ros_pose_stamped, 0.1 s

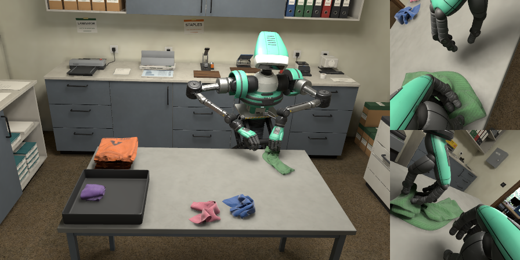R 473 -236 60, 28 20 -94, 75 57 35, 26, tips 15 27 124, 21 67 125, 4 67 125, -13 68 121, -27 70 110. L 456 -97 42, -17 17 -97, -69 68 24, 13, tips 15 -34 123, 21 -62 125, 4 -63 125, -13 -62 122, -28 -65 109. Base. Camera 2064 -1026 1012, -87 23 -44, 24 97 3
right_pose: {position: {x: 0.4733, y: -0.2356, z: 0.0597}, orientation: {x: 0.437, y: 0.882, z: 0.156, w: 0.081}}
right_gripper: {position: 0.0257}
right_thumb: {thumb_x: 0.0151, thumb_y: 0.0266, thumb_z: 0.1241}
right_index: {index_x: 0.0209, index_y: 0.0672, index_z: 0.1253}
right_middle: {middle_x: 0.0039, middle_y: 0.0674, middle_z: 0.1253}
right_ring: {ring_x: -0.0126, ring_y: 0.0680, ring_z: 0.1215}
right_little: {little_x: -0.0274, little_y: 0.0701, little_z: 0.1096}
left_pose: {position: {x: 0.4561, y: -0.0970, z: 0.0416}, orientation: {x: 0.383, y: -0.916, z: -0.111, w: 0.047}}
left_gripper: {position: 0.0129}
left_thumb: {thumb_x: 0.0152, thumb_y: -0.0344, thumb_z: 0.1233}
left_index: {index_x: 0.0210, index_y: -0.0617, index_z: 0.1248}
left_middle: {middle_x: 0.0036, middle_y: -0.0628, middle_z: 0.1248}
left_ring: {ring_x: -0.0125, ring_y: -0.0625, ring_z: 0.1219}
left_little: {little_x: -0.0278, little_y: -0.0645, little_z: 0.1093}
base: {forward: 0.0000, left: 0.0000, turn_left: 0.000}

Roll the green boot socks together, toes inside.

right_gripper: {position: 0.0255}
right_thumb: {thumb_x: 0.0152, thumb_y: 0.0269, thumb_z: 0.1244}
right_index: {index_x: 0.0209, index_y: 0.0666, index_z: 0.1255}
right_middle: {middle_x: 0.0039, middle_y: 0.0673, middle_z: 0.1253}
right_ring: {ring_x: -0.0126, ring_y: 0.0679, ring_z: 0.1215}
right_little: {little_x: -0.0274, little_y: 0.0700, little_z: 0.1096}
left_pose: {position: {x: 0.4551, y: -0.0961, z: 0.0387}, orientation: {x: 0.379, y: -0.910, z: -0.154, w: 0.069}}
left_gripper: {position: 0.0233}
left_thumb: {thumb_x: 0.0146, thumb_y: -0.0272, thumb_z: 0.1243}
left_index: {index_x: 0.0210, index_y: -0.0656, index_z: 0.1256}
left_middle: {middle_x: 0.0036, middle_y: -0.0656, middle_z: 0.1256}
left_ring: {ring_x: -0.0125, ring_y: -0.0657, ring_z: 0.1218}
left_little: {little_x: -0.0278, little_y: -0.0677, little_z: 0.1093}
base: {forward: -0.0001, left: 0.0000, turn_left: 0.000}
